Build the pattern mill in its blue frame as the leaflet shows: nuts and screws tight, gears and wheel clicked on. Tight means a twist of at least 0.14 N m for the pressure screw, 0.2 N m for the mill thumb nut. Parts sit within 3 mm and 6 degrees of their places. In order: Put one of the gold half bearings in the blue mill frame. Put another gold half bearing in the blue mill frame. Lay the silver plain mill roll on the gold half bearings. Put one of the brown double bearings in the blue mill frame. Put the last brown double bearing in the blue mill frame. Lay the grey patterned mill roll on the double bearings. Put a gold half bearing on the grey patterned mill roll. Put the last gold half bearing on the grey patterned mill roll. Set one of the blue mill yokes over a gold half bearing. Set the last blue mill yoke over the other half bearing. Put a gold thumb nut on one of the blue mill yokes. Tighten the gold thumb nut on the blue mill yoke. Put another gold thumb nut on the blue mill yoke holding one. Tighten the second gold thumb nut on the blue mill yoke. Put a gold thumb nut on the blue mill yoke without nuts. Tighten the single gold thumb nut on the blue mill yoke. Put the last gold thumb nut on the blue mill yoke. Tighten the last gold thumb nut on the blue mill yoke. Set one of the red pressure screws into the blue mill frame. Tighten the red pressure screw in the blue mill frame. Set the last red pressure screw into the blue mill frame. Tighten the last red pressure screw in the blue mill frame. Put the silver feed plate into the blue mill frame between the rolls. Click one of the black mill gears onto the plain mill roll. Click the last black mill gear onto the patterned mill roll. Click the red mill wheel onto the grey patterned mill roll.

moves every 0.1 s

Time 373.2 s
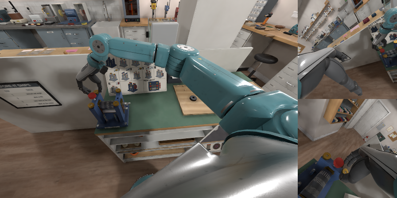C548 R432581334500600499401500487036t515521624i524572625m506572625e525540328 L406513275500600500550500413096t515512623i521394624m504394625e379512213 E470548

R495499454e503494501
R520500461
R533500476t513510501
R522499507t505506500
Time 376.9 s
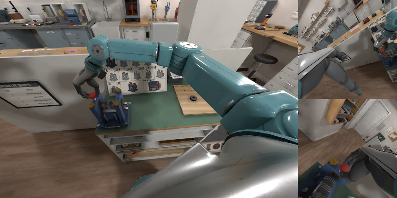C547 R435581328500600500401500487025t515527624i523567626m506567625e529539329 L406513275500600500550500413096t515512623i521394624m504394625e379512214 E470548

R499500500500506501500t502519494i499491497
R499500499500512501500m500491496
R499500499500514500500t503522493i499490497m499490496
R499500500500514500500t504524492i498489497m499489496
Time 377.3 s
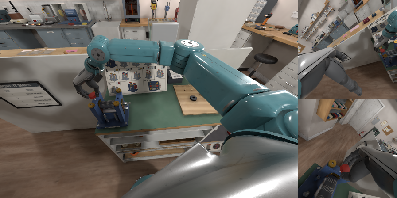C547 R434581327500600500400500503024t513527624i524566625m506567625e530538330 L406513275500600500550500413096t515512623i521394624m504394625e379512214 E470548

R499500500500515500500t506525492
R499500500500515500500
R499500500500515500500
R499500500500515500500
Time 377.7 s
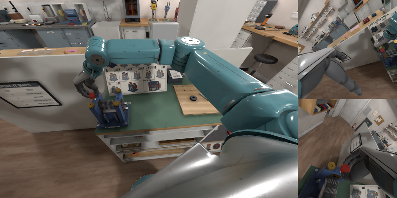C547 R434581327500600500403500523024t511527624i524565625m506567625e531536330 L406513275500600500550500413096t515512623i521394624m504394625e379512214 E470548

R499500500500515500500
R499500501500515500500t510525492e496492498
R499500501500511500500
R500500501501508500500
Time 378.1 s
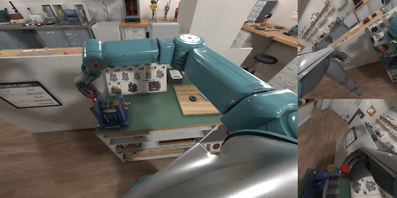C547 R434581328500600500408500539024t510527624i524565625m506567625e529534329 L406514275500600500550500413096t515512623i521394624m504394625e379512214 E470548

R500500501500506500500
R499500501500506500500t512525492
R499500501500506500500
R499500501500506500500
